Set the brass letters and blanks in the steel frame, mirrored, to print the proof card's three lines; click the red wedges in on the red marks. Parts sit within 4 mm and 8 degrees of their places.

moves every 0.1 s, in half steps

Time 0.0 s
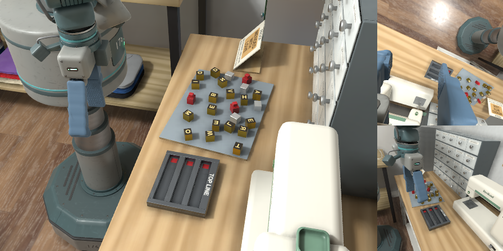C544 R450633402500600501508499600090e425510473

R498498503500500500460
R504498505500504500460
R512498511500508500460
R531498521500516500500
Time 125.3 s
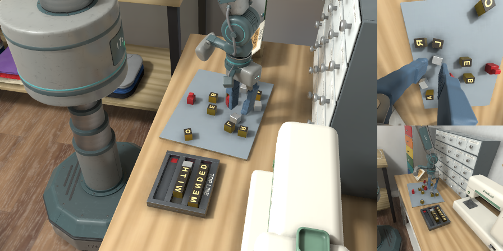C544 R525693467500600500424500566028e485544486

R497530508
R498534506
R499526502
R499514502
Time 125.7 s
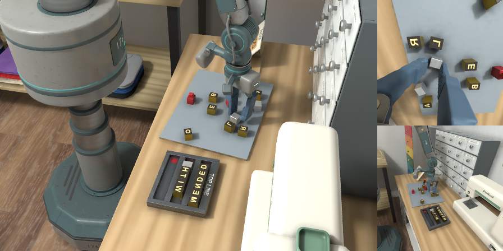C544 R525700467499600500424499566028e488549485

R499508502
R500502500
hold
hold
hold
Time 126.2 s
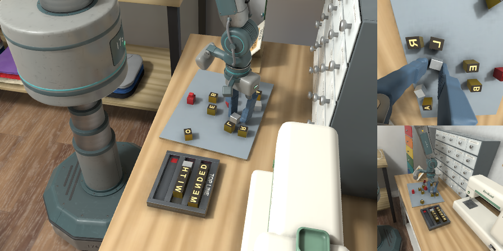C544 R525701467500600500424500566028e489550485

R499496502498500499472
hold
hold
hold
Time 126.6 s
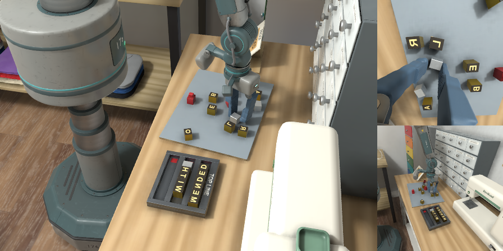C544 R525701467500600500425500566028e488550485

hold
hold
hold
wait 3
R498486503
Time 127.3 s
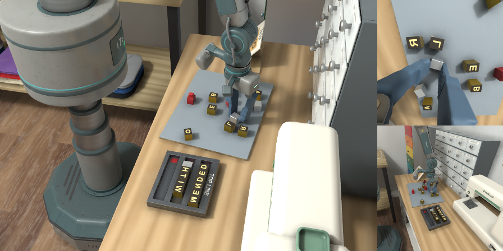C544 R525701467500600500424500566022e488550485

R498472503
R499454502
R498444499502502501500
R492446490502512501500
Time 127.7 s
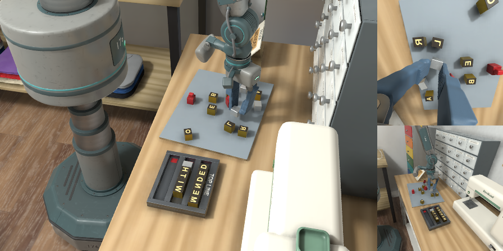C544 R525693467500600500425500566022e485543486

R485458475500526500500
R476476454500546500500
R465490435500566500500
R455498413500586500500
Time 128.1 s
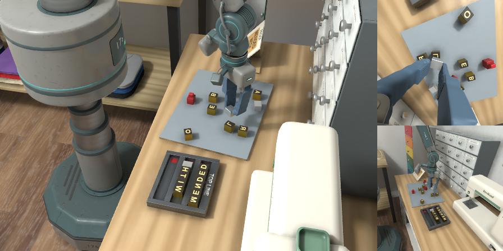C544 R521687458500600500449500586022e480540481

R448498402500598500500
R446498398500602500500
R445498397498604499500
R445496397497604501500
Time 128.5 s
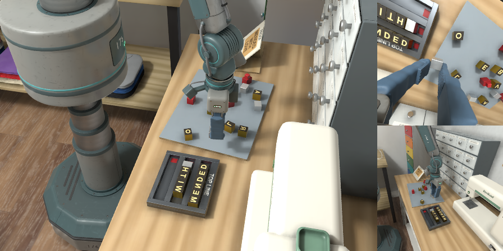C544 R510688437500600501521499598022e472542468

R446496395497604501500
R447496396497604501500
R446498398498604499500
R446496398498604499500
